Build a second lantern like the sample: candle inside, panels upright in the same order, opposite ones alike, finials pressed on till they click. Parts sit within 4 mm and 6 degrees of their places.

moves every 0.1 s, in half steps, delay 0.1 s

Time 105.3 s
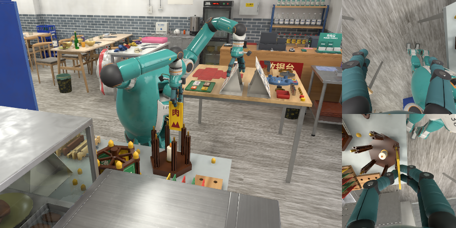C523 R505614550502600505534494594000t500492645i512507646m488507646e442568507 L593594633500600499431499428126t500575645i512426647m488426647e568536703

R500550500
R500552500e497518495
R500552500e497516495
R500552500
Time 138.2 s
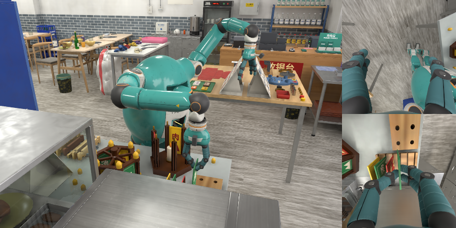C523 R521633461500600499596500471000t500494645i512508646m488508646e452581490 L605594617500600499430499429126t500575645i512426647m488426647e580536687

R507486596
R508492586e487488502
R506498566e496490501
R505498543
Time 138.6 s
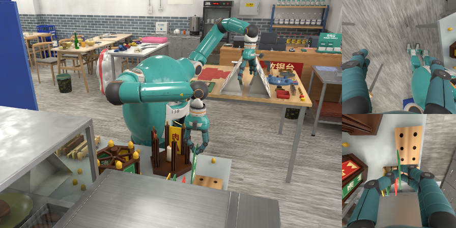C523 R523630479500600499596500471000t500494645i512508646m488508646e449578490 L605594617500600499430499429126t500575645i512426647m488426647e580537687

R503500522
hold
hold
hold
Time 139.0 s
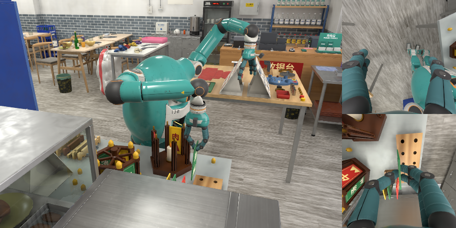C523 R524630482500600500596500471000t500494645i512508646m488508646e449578490 L605594617500600499430499429126t500575645i512426647m488426647e580537687

B495500497
B483498490
B468497481
B456496474
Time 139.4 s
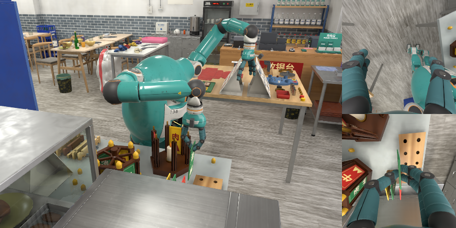C523 R515631484500600500595501468000t500494645i512508646m488508646e440578495 L601595617499600500428499431126t500575645i512426647m488426647e577537689

B451495471
B457496474
R502502499 B471497482
B488499492
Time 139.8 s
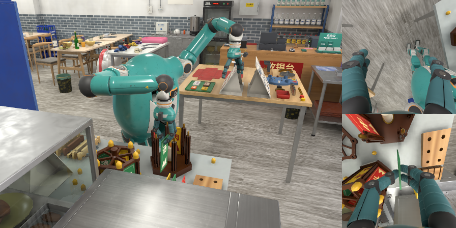C523 R489630496501600499592499461000t500494645i512508646m488508646e417578511 L584594622500600499423500436126t500575645i512426647m488426647e568537693

hold
hold
hold
hold
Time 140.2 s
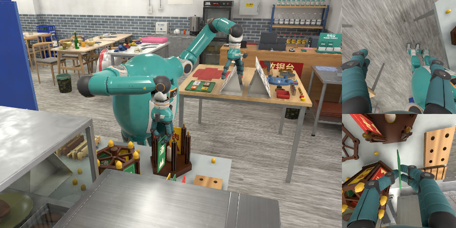C523 R490631495500600500592500461000t500494645i512508646m488508646e417578511 L586594620500600500423499436126t500575645i512426647m488426647e568537693

hold
hold
hold
hold
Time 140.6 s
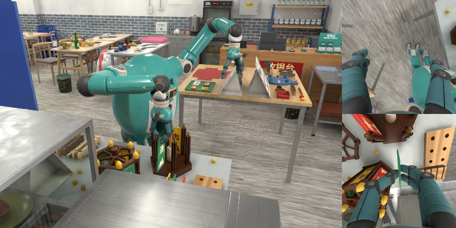C523 R490631495500600500592500461000t500494645i512508646m488508646e417578511 L585594621500600499423499436126t500575645i512426647m488426647e568537693

hold
R499484506500506500500
R502466513499510498500
R502444528499512498500
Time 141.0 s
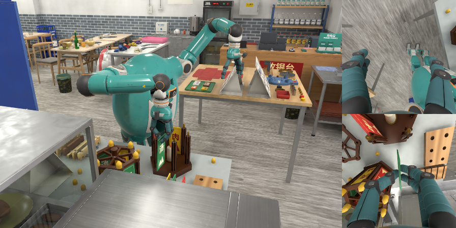C523 R490627497501600499590499457000t500494645i512508646m488508646e416577512 L585594621500600499423499437126t500575645i512426647m488426647e568537693

R503430544500514500500t500530479i500474485m500474485
R504422555500514500500
R505418564499514498500
R504420570499514498500
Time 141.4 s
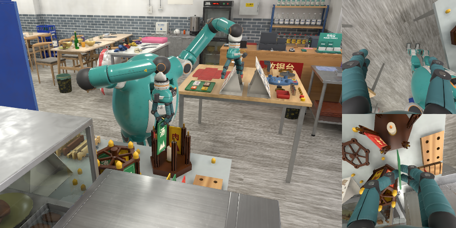C523 R491610508502600498585498448000t500494645i512508646m488508646e417570513 L585594621500600499423499437126t500575645i512426647m488426647e568537693

R500424575500516500500e509460510
R497436584502518499500e506458513
R494448591502520499500
R488470597499520498500
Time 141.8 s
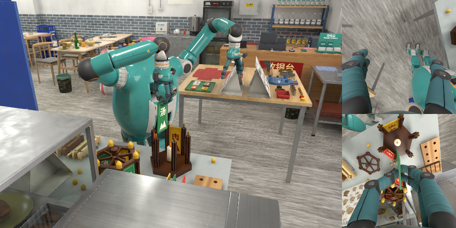C523 R490596526502600498578497437000t500494645i512508646m488508646e419562516 L585594621500600499423499437126t500575645i512426647m488426647e568537693

R485492599499520498500
R485520585502520499500
R488540564502518499500
R493544536502512499500
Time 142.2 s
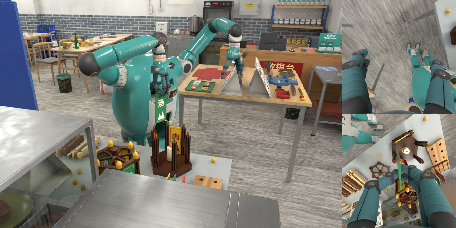C523 R487599545503600496567495426000t500494645i512508646m488508646e420559516 L585594621500600499423499437126t500575645i512426647m488426647e568537693

R497536514502508499500
R499522503
hold
hold
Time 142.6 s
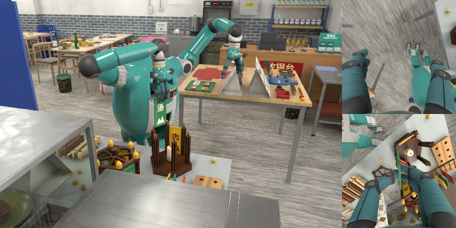C523 R487604547504600497565495424000t500494645i512508646m488508646e419560516 L585594621500600499423499437126t500575645i512426647m488426647e568537693

hold
R502502499
R502506499
R502508499
R500510500
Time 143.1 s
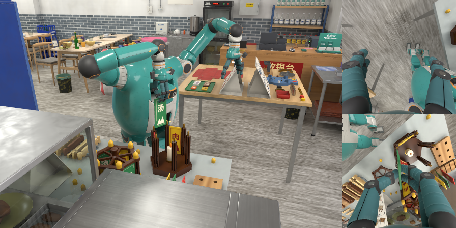C523 R487605546504600497565495424000t500494645i512508646m488508646e419561516 L585594621500600499423499437126t500575645i512426647m488426647e568537693

R500510500
R500510500
R500508500
R500508500
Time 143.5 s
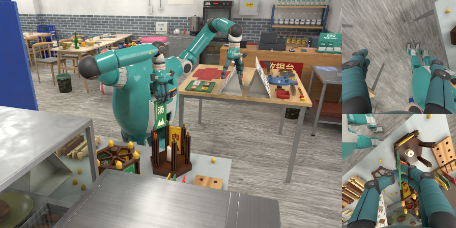C523 R487607547504600497565495424000t500494645i512508646m488508646e419562515 L585594621500600499423499437126t500575645i512426647m488426647e568537693

R500510500
R500510500
R500510500
R500510500
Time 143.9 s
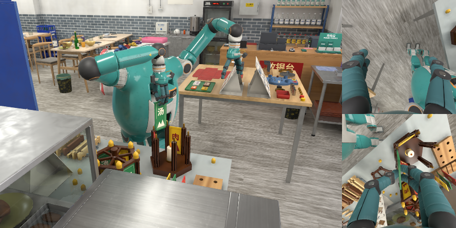C523 R487610547504600497565495424000t500494645i512508646m488508646e419563515 L585594621500600499423499437126t500575645i512426647m488426647e568537693

R500508500
hold
hold
hold
R500514500
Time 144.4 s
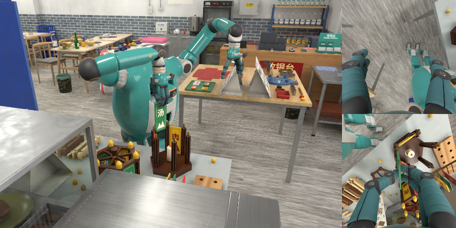C523 R487611547504600497565495424000t500494645i512508646m488508646e419563515 L585594621500600499423499437126t500575645i512426647m488426647e568537693

R500532500
R499544503498500501500
R499548503e502512496
R500550500t500530480i500473484m500473484
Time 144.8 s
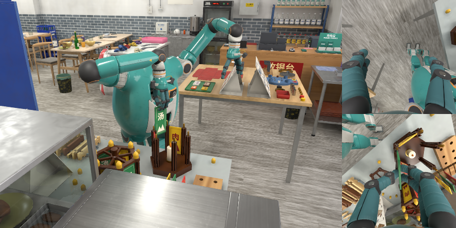C523 R487618547503600496565495424000t500494645i512508646m488508646e420566514 L585594621500600499423499436126t500575645i512426647m488426647e568537693

R500552500499500498500
R500554500
R500552500
R500552500
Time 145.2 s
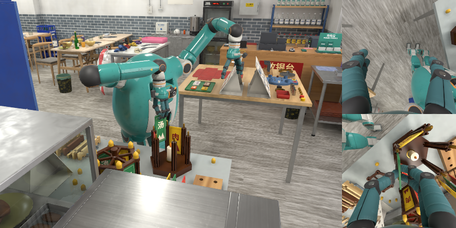C523 R488629547504600495565494424000t500494645i512508646m488508646e420571512 L585594621500600499423499436126t500575645i512426647m488426647e568536693

R500550500
R500546500
R500540500
R500528500
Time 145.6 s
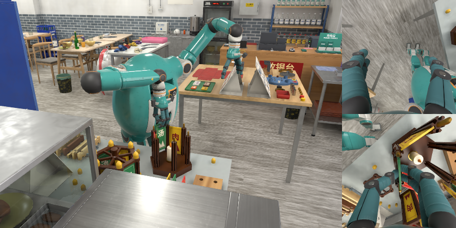C523 R488640547504600495565494424000t500494645i512508646m488508646e421577511 L585594621500600499423499436126t500575645i512426647m488426647e568536693

R500518500
R500510500
R500510500
hold
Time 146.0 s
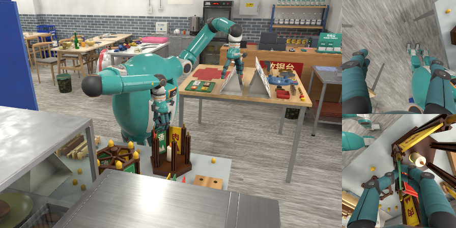C523 R488644547504600495565494424000t500494645i512508646m488508646e422579511 L585594621500600499423499437126t500575645i512426647m488426647e568536693

hold
hold
Rt500516491i500486493m500486493
Rt500501500i500499500m500499500
Rt500499500i500501500m500501500
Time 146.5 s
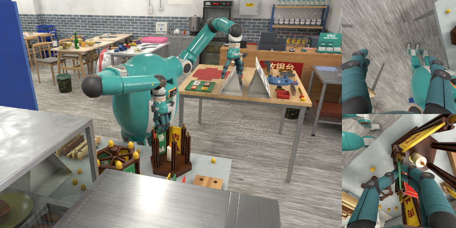C523 R488644547504600496565494424000t500492645i512508647m488508646e422579511 L585594621500600499423499436126t500575645i512426647m488426647e568536693

Rt500498500i500503500m500503500
Rt500497499i500503499m500503499
Rt500493499i500506499m500507499
Rt500493500i500505500m500506500
Rm500503500
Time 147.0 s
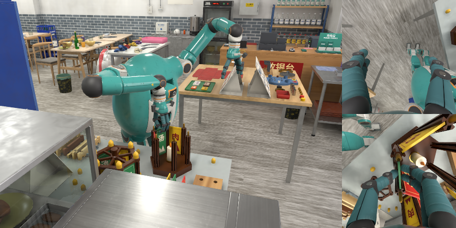C523 R488644547504600495565494424009t500487645i512513646m488514646e422579511 L585594621500600499423499436126t500575645i512426647m488426647e568536693

hold
hold
R498494501
R498482501
R500472500
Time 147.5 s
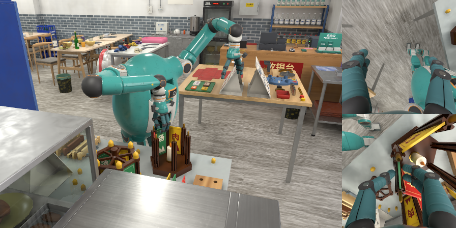C523 R487643547504600495565494424015t500483646i512516646m488516646e421578511 L585594621500600499423499436126t500575645i512426647m488426647e568536693

R502466499
R500460500
R500456500
R499458498
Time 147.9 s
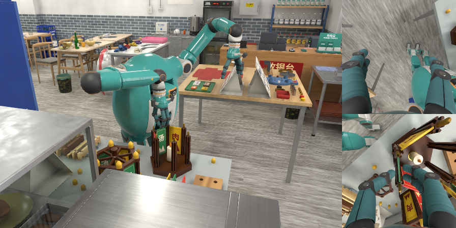C523 R487635547504600495565494424015t500483646i512516646m488516646e420574512 L585594621500600499423499437126t500575645i512426647m488426647e568536693

R500466500e499476506
R500480500
R500492500
hold
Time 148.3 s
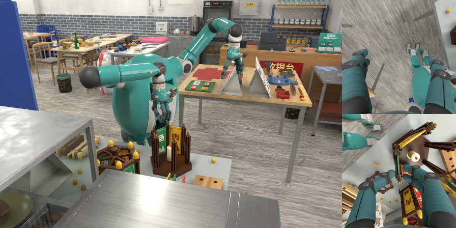C523 R487629547504600495565494424015t500483646i512516646m488516646e420570513 L585594621500600499423499437126t500575645i512426647m488426647e568537694

hold
hold
B504500500
B517502501
B532504501
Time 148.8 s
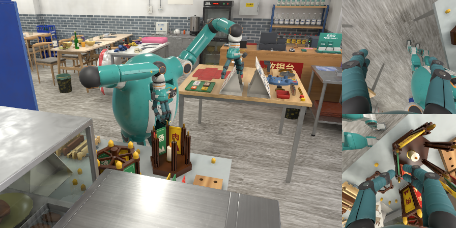C523 R488629546504600495565494424015t500483646i512516646m488516646e422570511 L585594621500600499423499436126t500575645i512426647m488426647e570537692

B543505501
B547505502
B542504502
B529503501
